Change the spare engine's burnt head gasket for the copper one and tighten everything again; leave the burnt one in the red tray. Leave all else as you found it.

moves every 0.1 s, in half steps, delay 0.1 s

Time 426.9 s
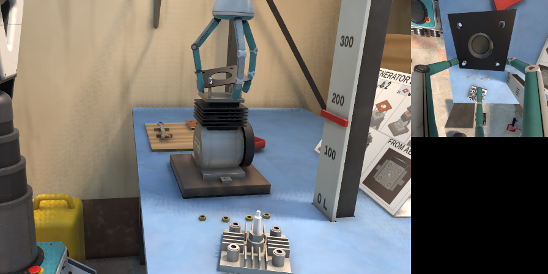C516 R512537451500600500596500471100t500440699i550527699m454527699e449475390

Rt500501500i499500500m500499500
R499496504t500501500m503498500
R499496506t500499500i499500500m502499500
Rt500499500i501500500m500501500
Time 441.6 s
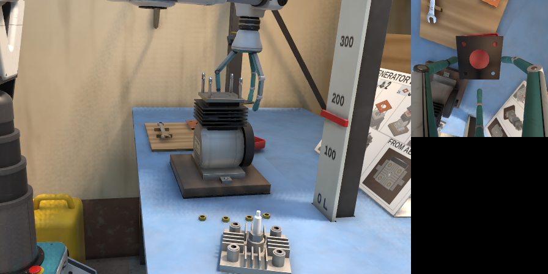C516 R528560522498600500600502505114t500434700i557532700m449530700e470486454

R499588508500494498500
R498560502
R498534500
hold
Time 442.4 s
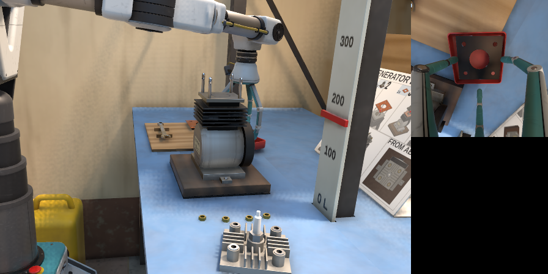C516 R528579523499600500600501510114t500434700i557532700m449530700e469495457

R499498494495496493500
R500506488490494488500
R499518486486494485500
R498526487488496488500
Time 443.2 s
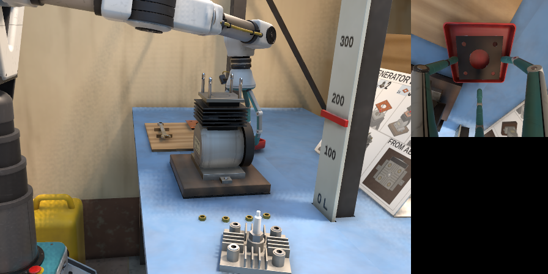C516 R529584520507599493599494514114t500434700i557532700m449530700e469496456

R498508502t500503500i497497500
Rt500501500i499499500
Rt500499500i501500500
Ri501500500m499501500
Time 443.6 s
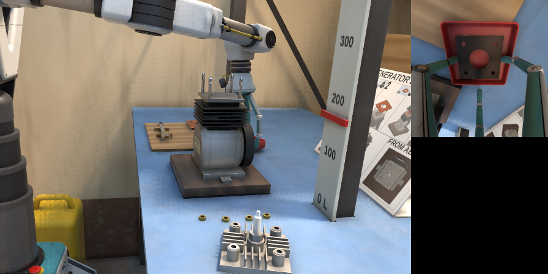C516 R529586520507599492599494513114t500434700i557533700m449530700e469497457

Rm497502500
Rm494503500
hold
Rm497502499
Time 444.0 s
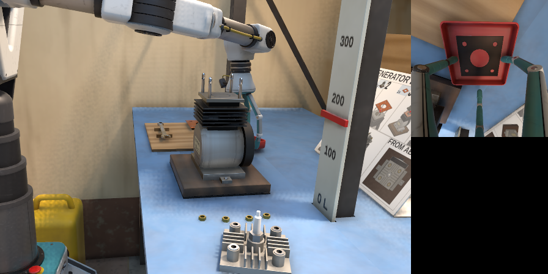C516 R529586520507599492599494514117t500434700i558533700m446531700e469497457

hold
R498490502
R498476502m499500500
R492454509t500495500i504503500m495502500
R483430523500502500500
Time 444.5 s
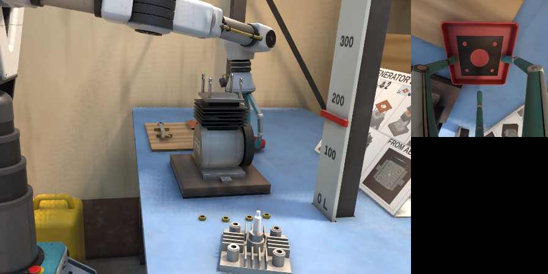C516 R529585520507599492599494514119t500434700i558533700m443533699e469496457

R468428553502508500500
R447448588504520503500m499501500
R430476617508530503500
R423494632508536503500
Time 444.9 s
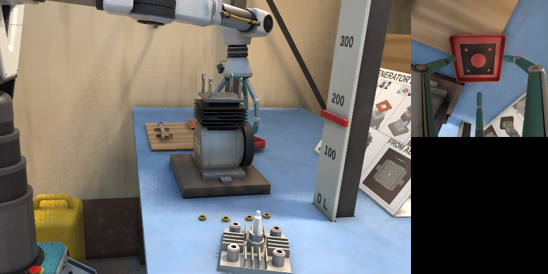C516 R525575527507600493599494510129t500429700i561535700m439535700e469491459

R420502636509536504500
R418504637509538506500
R421506632507536505500
R426508625507534505500
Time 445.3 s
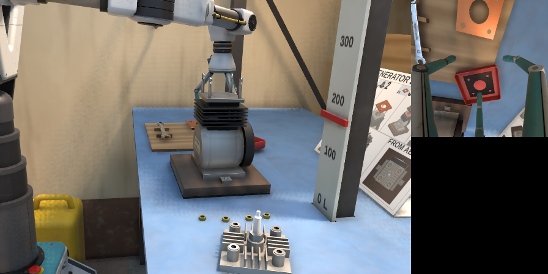C516 R513575548503600496599497489129t500429700i561535700m439535700e467493474

R439514601506528503500
R459522568
R477524534504510501500
R489516514502504500500
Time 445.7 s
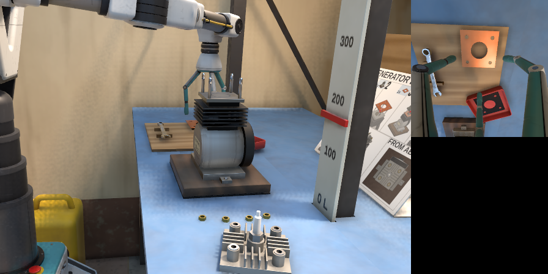C516 R503578566500600499596500472129t500429700i561535700m439535700e462495487

hold
hold
hold
R498498500
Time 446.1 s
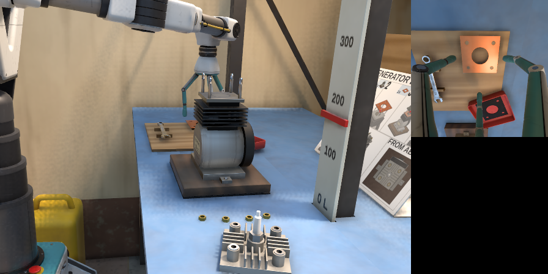C516 R502580568500600500596500471129t500429700i561535700m439535700e461497489

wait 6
R498498500
hold
R498500500
hold
hold
R498502502
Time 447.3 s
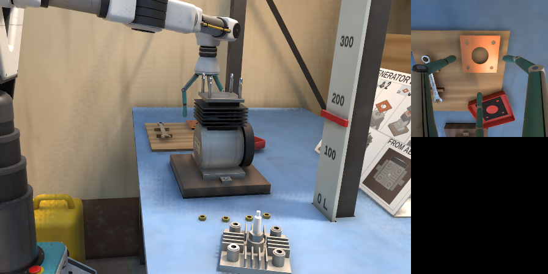C516 R502580568500600500596500471129t500429700i561535700m439535700e461497488

R498508502
R497520504
R497530504
R495534503
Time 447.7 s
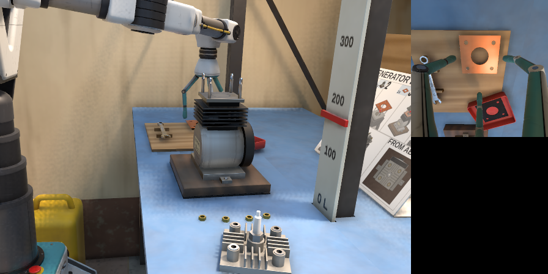C516 R502582568500600500596500471129t500429700i561535700m439536700e461497489

R495532503
R496524501
R498518502
R498512502
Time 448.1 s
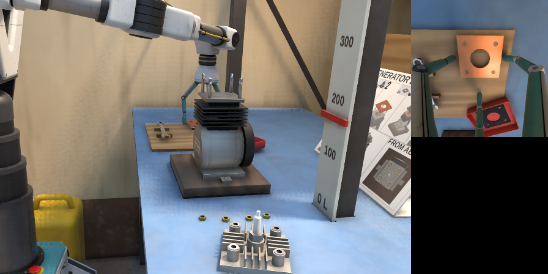C516 R501587568500600500596500471129t500429700i561535700m439535700e460500490

R498508500
hold
hold
R498498500
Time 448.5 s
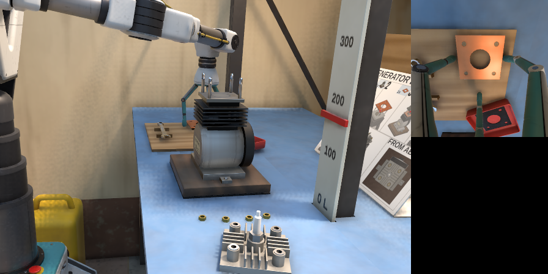C516 R502589568500600500596500471129t500429700i561535700m439536700e460501491

Rt500502500i498499500m502499500
Rt500507500i493496500m507496500
Rt500511500i490494500m510494500
Rt500511500i490494500m510494500
Rt500501500i498498500m501499500
Rt500501500i497495500m501500500
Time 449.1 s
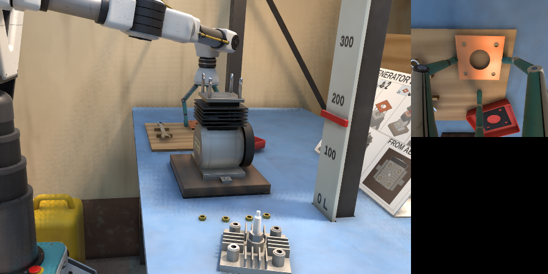C516 R502589568500600500596500471113t500436700i555534699m448530700e460501491

hold
Rt500506500i494494500m504498500
hold
hold
hold
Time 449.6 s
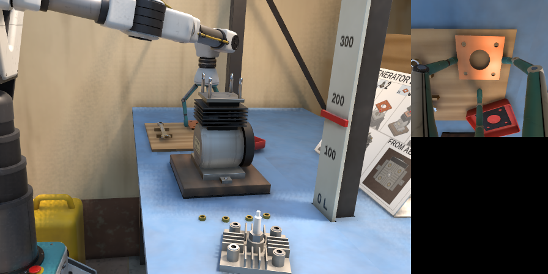C516 R502589568500600500596500471111t500436699i555533699m451529700e460501491

R498494502
R498492502
R498490500i495493500
R498486500
R498482500
